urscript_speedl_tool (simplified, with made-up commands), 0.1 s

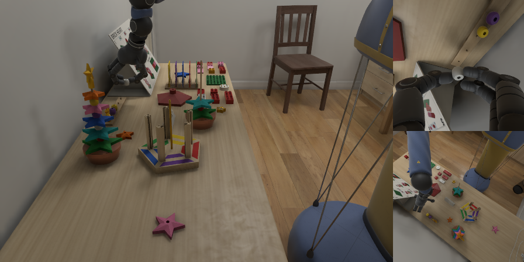R -287 411 1140, -37 88 29, -86 -21 -46, 15, tips 0 -21 159, 15 17 160, -15 15 159. Camera 1245, 0 49 87, 100 0 0

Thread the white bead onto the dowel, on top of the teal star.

speedl(in_tool([0.097, -0.051, -0.173, -0.28, 0.16, -0.66]), a=5)
rq_move(236)
set_thumb([0.000, 0.000, 0.000])
set_index([0.000, 0.000, 0.000])
set_middle([0.000, 0.000, 0.000])
